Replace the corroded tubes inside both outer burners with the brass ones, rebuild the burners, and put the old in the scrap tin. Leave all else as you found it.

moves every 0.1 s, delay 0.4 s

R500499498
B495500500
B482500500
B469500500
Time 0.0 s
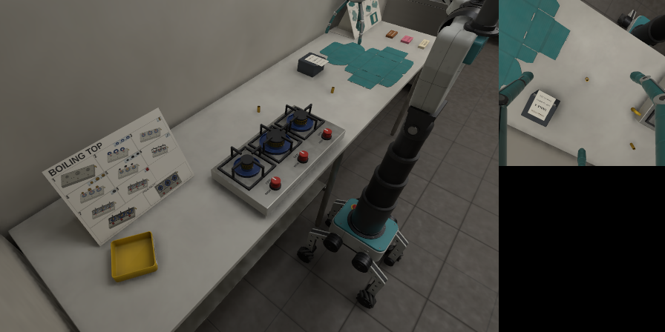C547 R615657611500600500435500424175t500404700i583548700m417548700e704605611

R504496495 B464500500
B470500500
B484500500
B496504499
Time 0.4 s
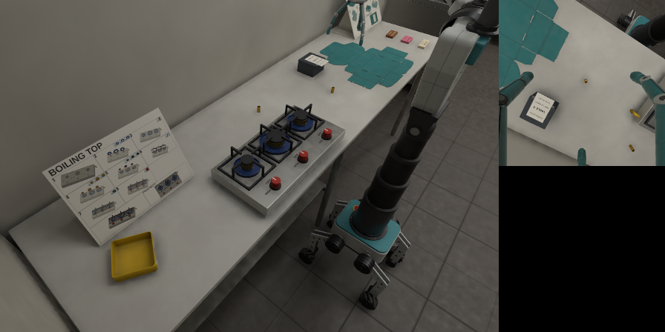C547 R617658610500600499435500424175t500404700i583548700m417548700e707605609

B502512499
B503521500
B505530501
B505539501
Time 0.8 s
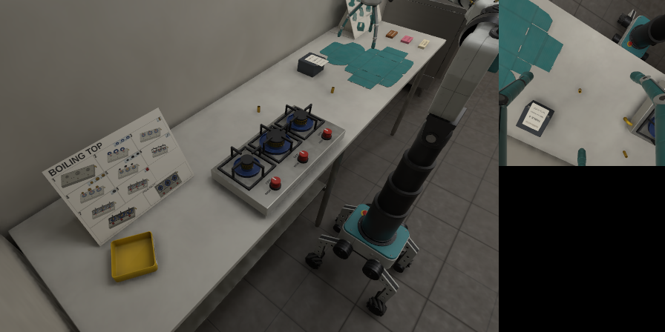C547 R628656601500600500435500424175t500404700i583548700m417548700e716605601

B506547500
B507553500
B508558500
B508562500
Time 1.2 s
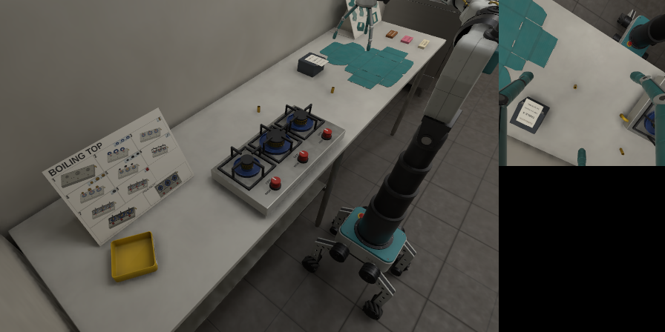C547 R620657595500600500435499424175t500404700i583548700m417548700e709605596

B508566501
B509569501
B509570501
B509570500
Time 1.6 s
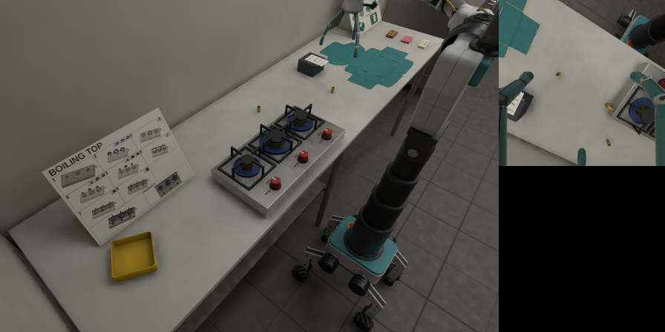C547 R601657579500600500435500424175t500404700i583548700m417548700e691604581

B509569500
B509566501
B508562501
B507558500
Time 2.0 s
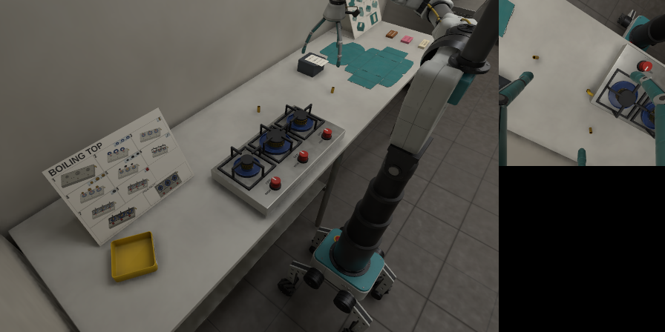C547 R579657559500600500435500424175t500404700i583548700m417548700e670605561

B506552500
B506545501
B505538501
B504530500
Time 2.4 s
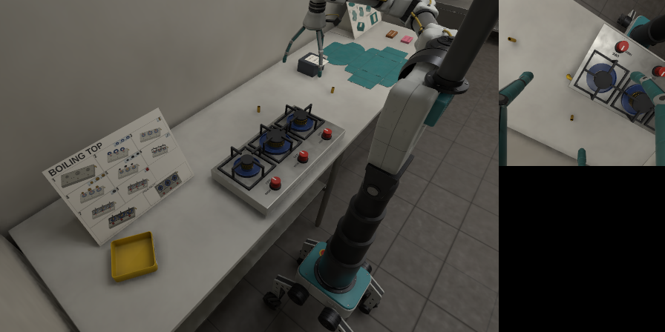C547 R557657540500600500435500424175t500404700i583548700m417548700e649605542

B502521500
B501511500
hold
hold
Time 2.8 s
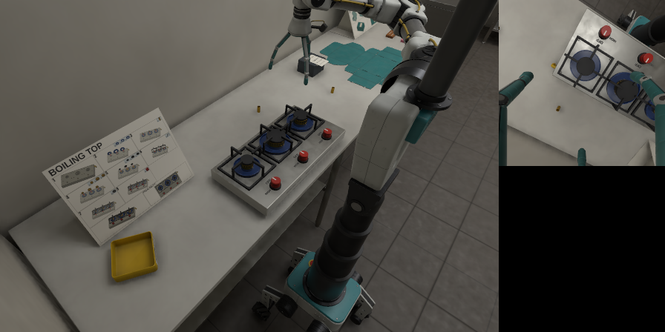C547 R543657527500600500435500424175t500404700i583548700m417548700e635605529

hold
hold
hold
hold
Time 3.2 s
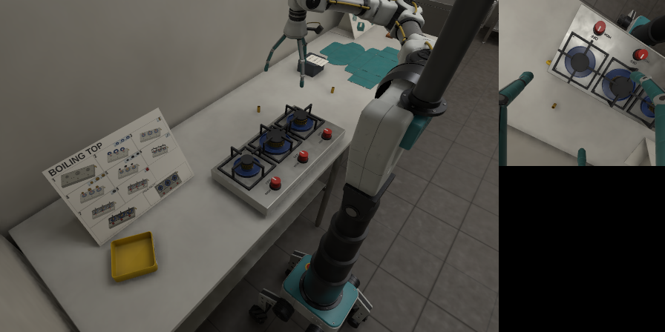C547 R541657524500600500435500424175t500404700i583548700m417548700e631605524

R506502493500502500500t500505500i496498500m504498500
R514506490500504500500t500510500i491495500m509495500
R519510489500511500500t500505501i494497502m506497502
R518512490500517500500t500515503i480489504m520489504
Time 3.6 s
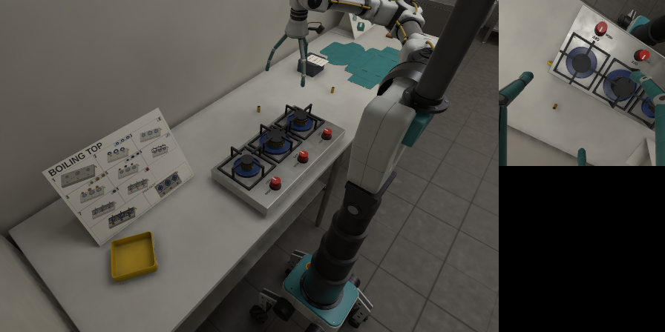C547 R541657525500600500435500424175t500404700i583548700m417548700e631605525

R516514491500522500500t500503499i498499499m502499499
R514515492500524500500t500509501i490494501m510494501
R513516491500525500500t500495498i509505497m491505497
R514516491500525500500
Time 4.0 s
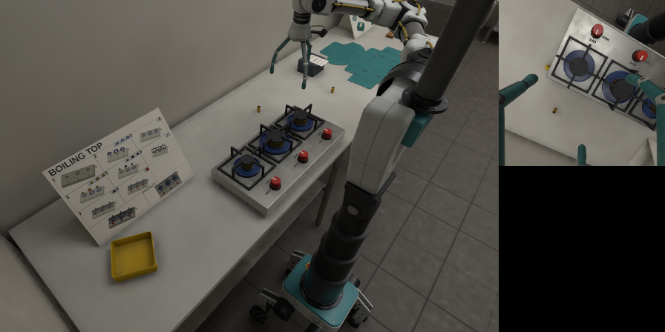C547 R545659522500600500430500428163t500412700i576544701m424544701e634605524

R513516491500525500500
R513516492500526500500i502501499m498501499
R512516492500526500500
R512517493500526500500
